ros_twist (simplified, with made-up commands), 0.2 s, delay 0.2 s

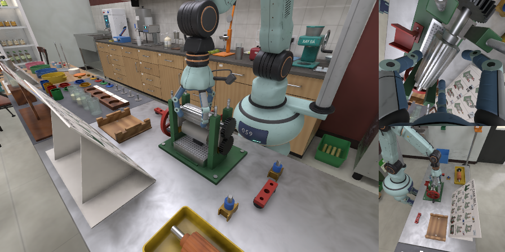R 385 -41 168, -1 0 -100, 100 1 -1, 87, tips 0 -51 147, 45 26 147, -44 26 146. Base. Camera 751 278 424, -61 -59 -52, -69 72 -1

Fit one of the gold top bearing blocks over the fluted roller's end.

twist: {linear: {x: 0.006, y: 0.008, z: 0.157}, angular: {x: 0.00, y: -0.02, z: 0.13}}
gripper: {position: 0.079}
thumb: {thumb_x: 0.000, thumb_y: 0.029, thumb_z: 0.000}
index: {index_x: -0.025, index_y: -0.014, index_z: 0.000}
middle: {middle_x: 0.026, middle_y: -0.015, middle_z: 0.000}
cmd_vel: {linear: {x: 0.000, y: 0.000}, angular: {z: 0.00}}
